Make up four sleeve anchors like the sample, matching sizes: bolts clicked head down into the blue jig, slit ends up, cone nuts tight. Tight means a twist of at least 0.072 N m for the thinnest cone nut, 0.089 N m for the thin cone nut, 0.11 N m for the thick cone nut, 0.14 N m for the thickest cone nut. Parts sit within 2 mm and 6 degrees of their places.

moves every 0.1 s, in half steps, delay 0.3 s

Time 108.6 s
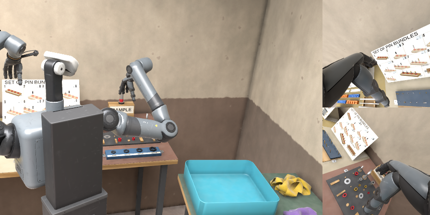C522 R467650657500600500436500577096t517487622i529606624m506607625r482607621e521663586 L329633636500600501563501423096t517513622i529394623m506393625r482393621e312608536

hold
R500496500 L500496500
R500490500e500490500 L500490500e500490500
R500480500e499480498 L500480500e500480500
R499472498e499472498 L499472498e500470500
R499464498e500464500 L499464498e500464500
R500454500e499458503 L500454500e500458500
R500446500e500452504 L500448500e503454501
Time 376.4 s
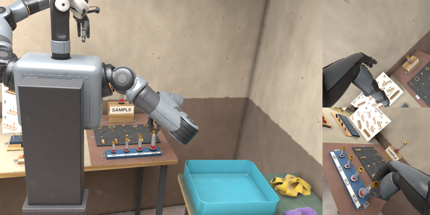C522 R507683628499600500431500572017t517529623i525562624m506563625r487542557e535630524 L408578666501600501513501401096t517513622i529394623m506393625r482393621e340554591

R506502502501500498500t500499500i500501500m500499500
R506502502m500501500
R506502505t499498500i500501500m500502500
R511502508
R513500512
R502500514
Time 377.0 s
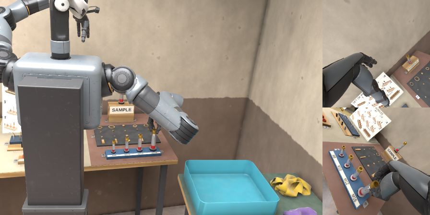C522 R508683628500600501431500572020t517527624i525564625m506564625r487542557e535630524 L408578666501600501513501401096t517513622i529394623m506393625r482393621e340554591

R484500508t500501500i500498499
R466500489i500500499m500502500r500499502
R461500471i500501500r500499503
R487500468t504506499
R522498477t504508499
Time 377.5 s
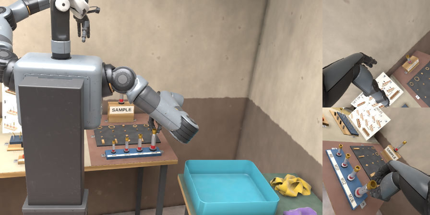C522 R508684631500600500431500572024t515524624i525564624m506565625r487542557e535630527 L408578666500600501513501401096t517513622i529394623m506393625r482393621e340554591

R544500505t501503500r500500503 L497500500
R547504530t500500501m500497499r500499503
R519502531498500499500t499499500m500494498
R479502519m500498499
R453500493i500496499
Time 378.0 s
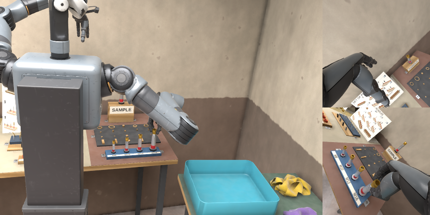C522 R509683628500600501430499572024t517529623i526570626m506569626r487541561e535629523 L407578666501600501513501401096t517513622i529394623m506393625r482393621e340554591

R454498471i500500499r500500502
R483498465t503504500
R521498478t504507499i500501500
R547500507t501502500r500500501
R552504531r500500501
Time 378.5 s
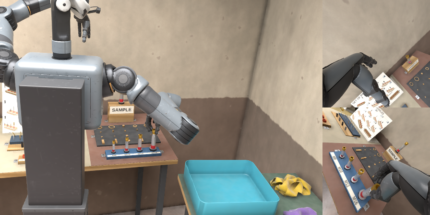C522 R504684627500600500431500572025t515524624i525565624m506566624r487540563e535630525 L409578666500600501512501401096t517513622i529394623m506393625r482393621e340554591

R517504530i500499500m500495499
R477502518i499494499
R453498493i500496500
R454496471i500499500r500500501
R483498465
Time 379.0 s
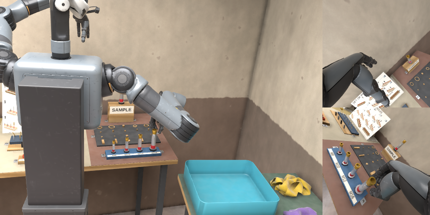C522 R510684631500600500431500572023t517527624i525567625m506566624r487540565e536629526 L408579667501600501513501401096t517513622i529394623m506393625r482393621e340554591

R523500479t503507499
R547502507t501502500
R550504530
R517502530i500499500
R477502518i499494499
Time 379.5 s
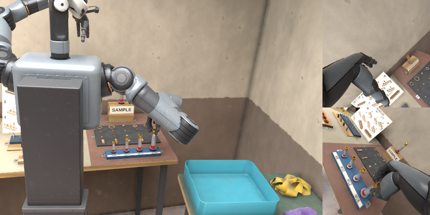C522 R507684626500600500431500572024t517528624i525566625m506570626r487540566e535629522 L407578666501600501513501401096t517513622i529394623m506393625r482393621e340554591

R453500493i500496499
R456496472i500499500
R485496467
R524498478t502507499i500501500
R547502507t500502499
